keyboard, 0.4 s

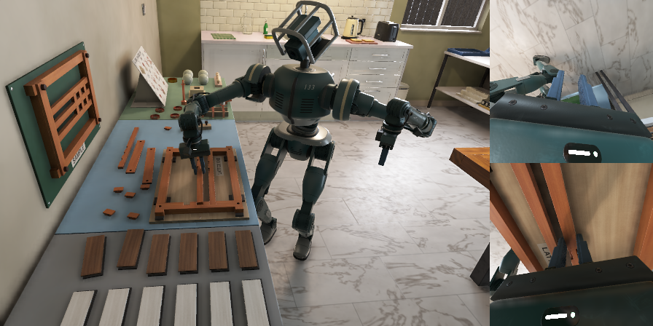R -147 667 1070, 15 99 1, -98 15 -12, 20. L 551 581 1059, 0 100 0, -50 0 -87, 28. Base. Camera 712, 2 50 86, 100 -5 0

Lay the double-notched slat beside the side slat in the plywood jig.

R> a1 f6 s1 j5 x20
